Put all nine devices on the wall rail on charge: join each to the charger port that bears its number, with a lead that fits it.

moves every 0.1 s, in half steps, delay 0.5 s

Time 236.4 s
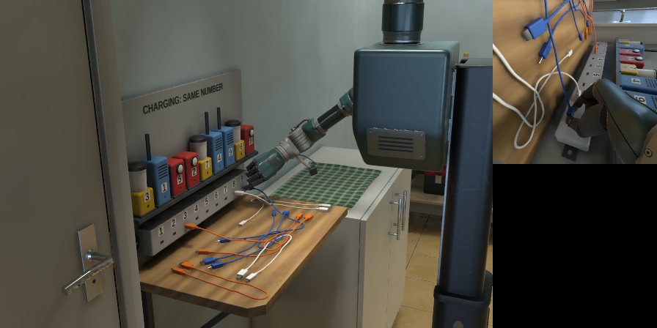C517 R498643649431565533459502409002t516536624i515561625m507545563r490543556l478542551e594558626

hold
hold
Rt503535481m500500499
hold
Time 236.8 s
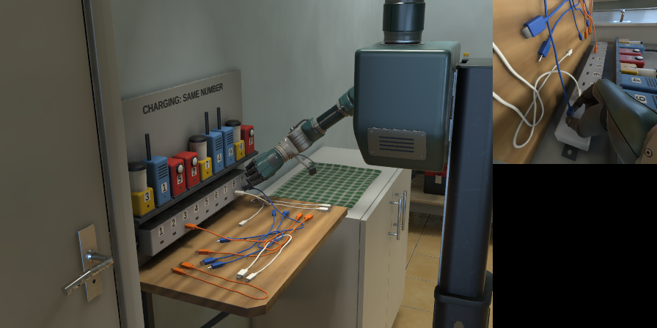C517 R497643649431565533459502409002t517536624i515561625m507545563r490543556l478542551e593558626

R492498507
R499498502
R501498498t501522491i504476490
R501498498t500504499i500496499
Rt500499500i497501500
Rt499499500
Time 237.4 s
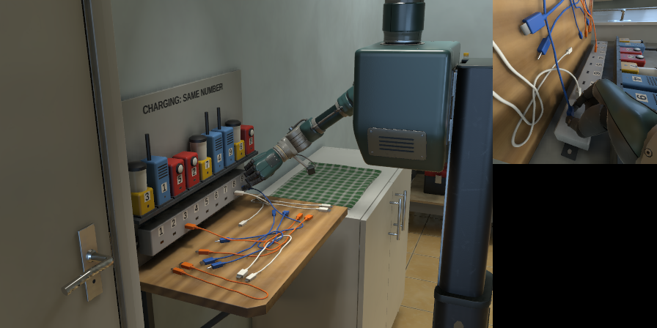C517 R496643650431565533459502409002t517537623i515561625m507545562r490543556l478542551e592558626

Rt500498499i498501499
Rt500498499i499501499
Rt499493500i499503499m500499503r500498502l500499502
Ri500504500m500499506r500499504l500499503
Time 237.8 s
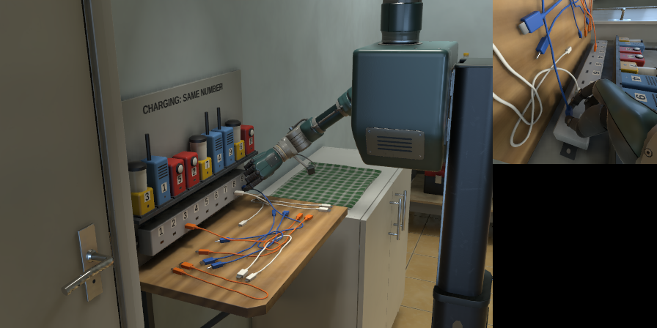C517 R496643650431565533458502409003t518536624i520563626m507545562r490543556l478542551e593558626

Rt498495501i500502500r501497505l501498505
Ri500499500r500499506l501499503
Rm500498504r500500504l501498504
Rm499498504r500501503
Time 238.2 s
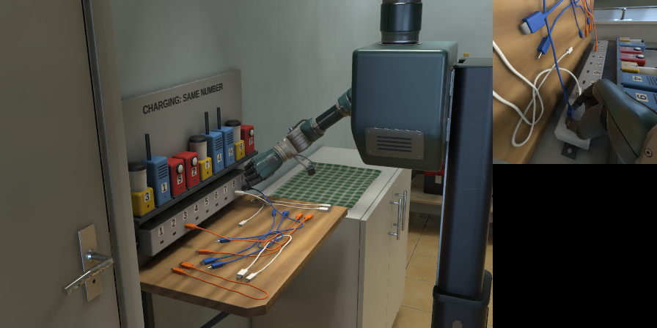C517 R496643650431565533458503409007t517533623i515565625m507545562r490543556l478542551e593558626

Rr500500502l501499503
R504496495m500500502r500500502
R508492493
R516486490m500501501r500500501l500500501
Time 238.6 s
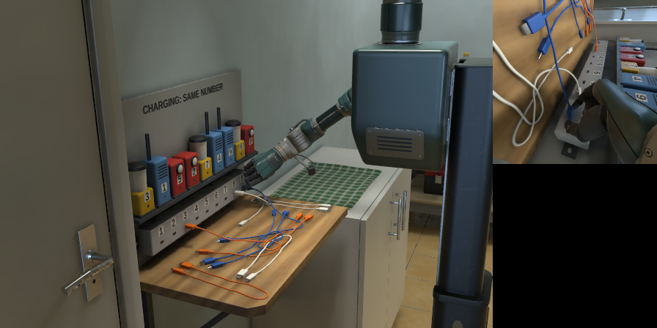C517 R497643650431565534458503409013t515527624i515567625m507543569r490540563l478540556e594558626

R526476487m500501501
R533468478500496500500
R538458461500488500500m500501501
R537458443500474500500m500501501
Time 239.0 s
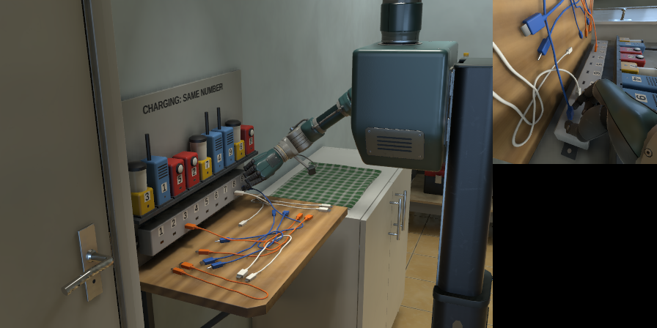C517 R497643650431565533458503409012t515527624i515567625m506542572r490541565l479539559e594558626

R531474422500458503500
R521496409500446503500m500501501
R507514407499440502500
R494526411498440503500
